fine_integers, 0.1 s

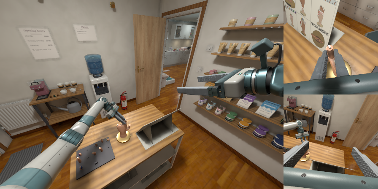R 525 -185 670, 76 50 -41, 59 -80 12, 128. L 726 191 204, -10 -67 -74, -99 15 -1, 19. Base. Camera 147 5 840, 85 5 -52, 6 -100 0
52521,-18467,66962,-22985,-8569,-15432,12800,72635,19052,20393,16342,-19047,6426,1927,0,0,0

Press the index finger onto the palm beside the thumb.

52461,-18485,66964,-22974,-8577,-15457,12800,72572,19114,20455,16338,-19099,6489,3160,-7,2,4
